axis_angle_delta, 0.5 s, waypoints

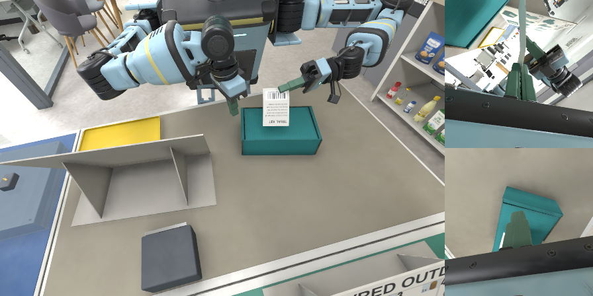R 435 18 172, 1 14 -99, -91 -40 -7, 0. L 382 168 191, 22 -96 -18, 51 -5 86, 0. Base. Camera 897 -15 587, -62 -2 -78, 6 100 -7

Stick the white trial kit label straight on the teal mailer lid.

right position: 0.2 3.3 -1.1
left position: 0.2 0.4 -3.7; rotation: 0.05 1.00 0.00 2.0; gripper: 0.0
base: 0.0 0.0 0.0
